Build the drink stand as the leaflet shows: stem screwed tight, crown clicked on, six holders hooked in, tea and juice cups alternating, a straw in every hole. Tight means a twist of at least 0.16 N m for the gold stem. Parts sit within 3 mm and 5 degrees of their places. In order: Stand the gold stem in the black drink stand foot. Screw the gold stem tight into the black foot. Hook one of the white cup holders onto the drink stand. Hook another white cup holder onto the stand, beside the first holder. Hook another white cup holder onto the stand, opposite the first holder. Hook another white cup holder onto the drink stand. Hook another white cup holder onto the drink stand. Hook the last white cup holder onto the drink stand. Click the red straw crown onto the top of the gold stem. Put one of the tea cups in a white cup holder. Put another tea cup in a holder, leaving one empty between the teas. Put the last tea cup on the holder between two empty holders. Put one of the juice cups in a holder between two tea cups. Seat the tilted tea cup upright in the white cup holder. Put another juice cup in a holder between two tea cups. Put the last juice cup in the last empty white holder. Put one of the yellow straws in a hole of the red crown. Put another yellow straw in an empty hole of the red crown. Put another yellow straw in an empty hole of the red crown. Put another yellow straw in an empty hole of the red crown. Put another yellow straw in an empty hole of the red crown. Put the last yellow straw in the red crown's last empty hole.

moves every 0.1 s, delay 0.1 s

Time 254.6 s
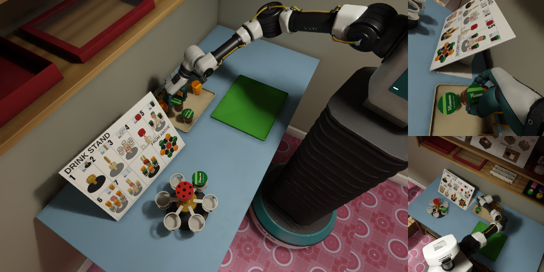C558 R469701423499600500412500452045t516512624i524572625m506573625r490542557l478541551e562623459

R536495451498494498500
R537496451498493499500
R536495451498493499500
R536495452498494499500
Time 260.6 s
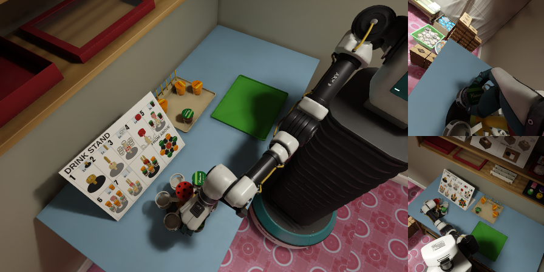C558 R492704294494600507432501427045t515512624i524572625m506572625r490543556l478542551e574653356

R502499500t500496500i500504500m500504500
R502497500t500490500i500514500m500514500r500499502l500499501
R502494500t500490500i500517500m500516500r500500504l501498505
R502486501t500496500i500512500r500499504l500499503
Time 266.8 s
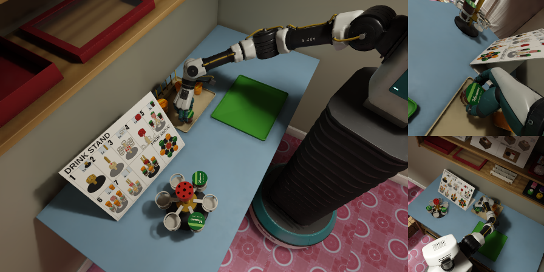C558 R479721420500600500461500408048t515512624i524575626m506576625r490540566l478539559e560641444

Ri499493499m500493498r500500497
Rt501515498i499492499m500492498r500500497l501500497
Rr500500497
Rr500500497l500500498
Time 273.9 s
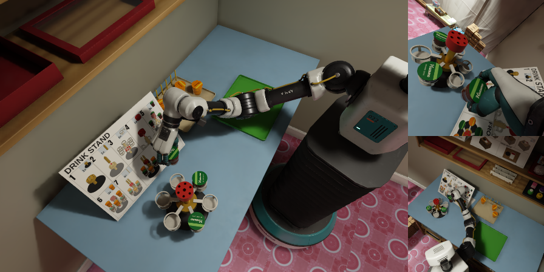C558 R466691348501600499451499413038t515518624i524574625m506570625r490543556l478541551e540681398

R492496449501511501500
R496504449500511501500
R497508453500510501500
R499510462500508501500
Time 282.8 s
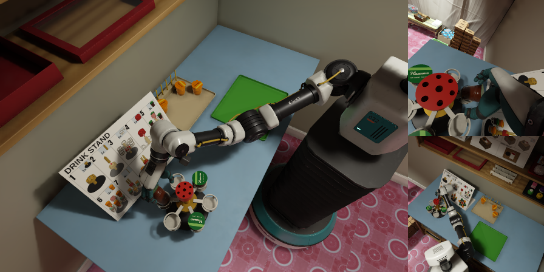C558 R463694321517598491433504426072t515503624i523590625m506591625r490540562l479539558e541671370

R509481546501495505500r500500502
R509480546502495505500r500500502
R509480545502495505500
R509479543503496504500r500500501
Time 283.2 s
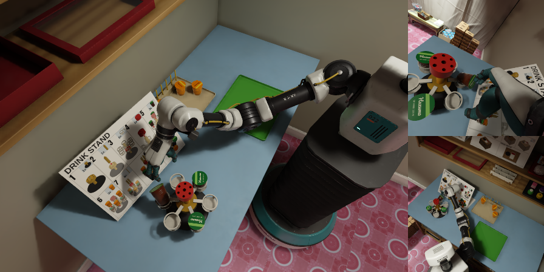C558 R465687338509599493438500422072t515503624i523590625m506591625r490540565l478539559e539678387

R508481537503496503500
R507485529502497502500
R504491516
R502495506
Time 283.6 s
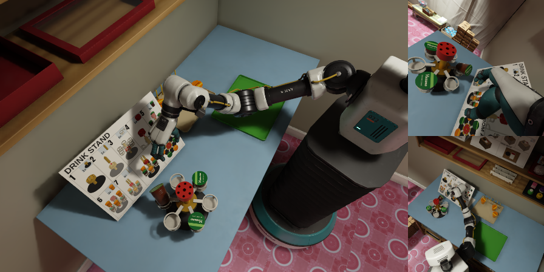C558 R468680353504600497442500419072t515503624i523590625m506591625r490540566l478539559e538677402

hold
hold
R502498500
B500500499
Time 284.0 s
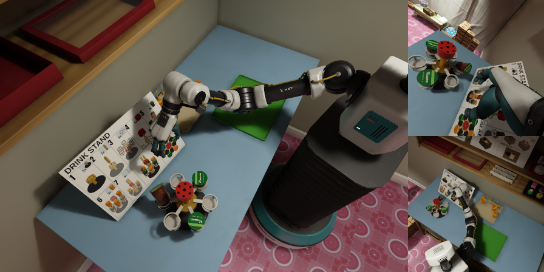C558 R468680355504600497442500418072t515503624i523590625m506591625r490540566l478539559e538676404

B497499490
B492497473
B487494454
B483493441
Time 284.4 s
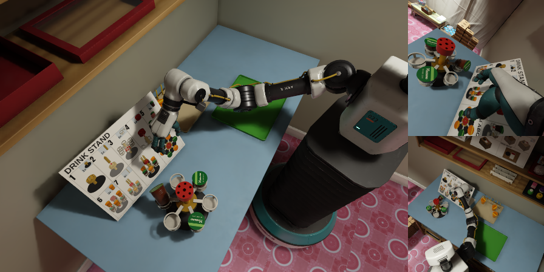C558 R468680361505600497440500420072t515503624i523590625m506591625r490540566l478539559e540676409

B481493437
B482493440
B486494451
B491496468
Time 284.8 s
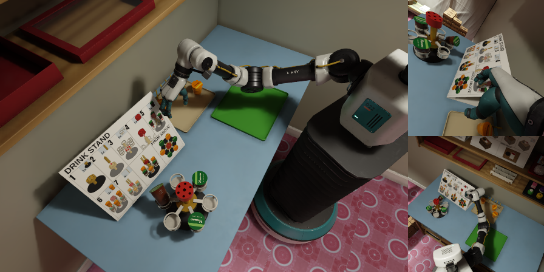C558 R473679401504600496427500432072t515503624i523590625m506591625r490540566l478539559e552676434

hold
hold
hold
hold
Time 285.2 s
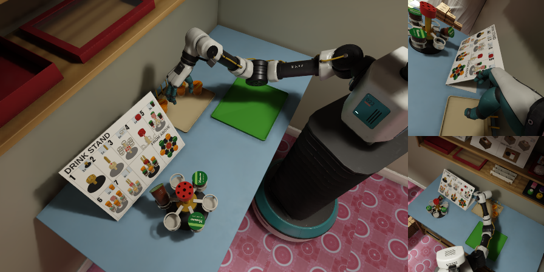C558 R476679412503600495423500436072t515503624i523590625m506591625r490540566l478539559e556676442

hold
hold
hold
hold
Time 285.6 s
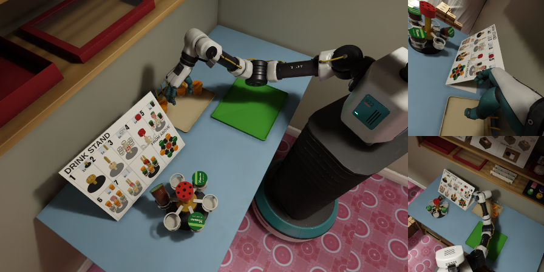C558 R476679412503600496423500436072t515503624i523590625m506591625r490540566l478539559e556676442

R500503508500501500500
R499508519501502500500
R497515530501503501500
R496518536501504501500
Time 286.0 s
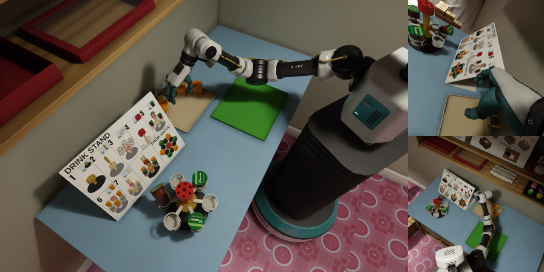C558 R475681415504600496422500437072t515503624i523590625m506591625r490540566l478539559e557676445

R495521542501505501500
R494522544501505501500
R494524545501505501500
R495524546501506501500
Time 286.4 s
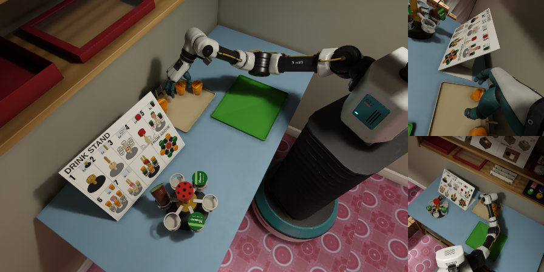C558 R472690431502600497419500442072t515503624i523590625m506591625r490540566l478539559e562675456

R495524546501506501500
R495523546501505501500
R495522543502505501500
R495520540502505501500
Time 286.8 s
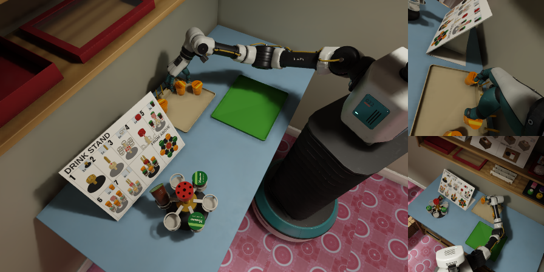C558 R470701450501600498415500448072t515503624i523590625m506591625r490540566l478539559e566672463

R496517532501504501500
R498513525501503501500
R499508517501502501500
R500504511
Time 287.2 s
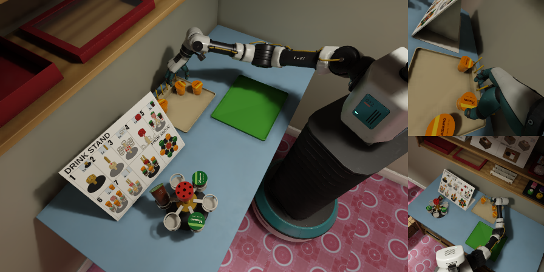C558 R467708464501600499412500453072t515503624i523590625m506591625r490540566l478539559e566671464

R501501504
hold
hold
hold
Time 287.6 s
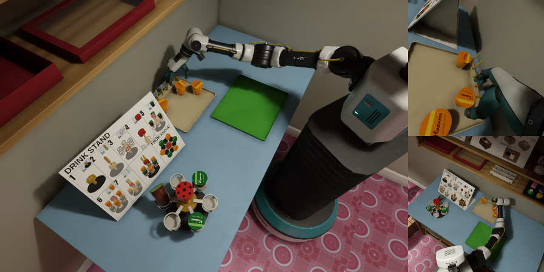C558 R467710467500600500411500454072t515503624i523590625m506591625r490540566l478539559e565671463

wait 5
R503497500
hold
hold
hold
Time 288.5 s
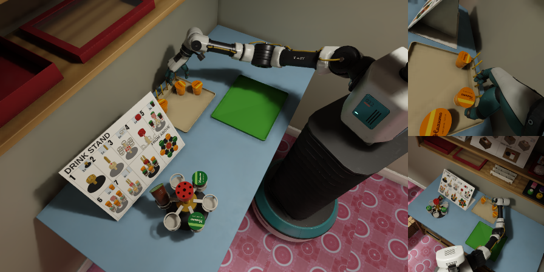C558 R467710467500600500411500454072t515503624i523590625m506591625r490540566l478539559e565671463

R504507499500501500500t500506500i500495500m500495500
R505515498
R505520499t500506500i500495500m500495500
R504517499t500505500i500495500m500495500
R503515499t500505500i500495500m500495500
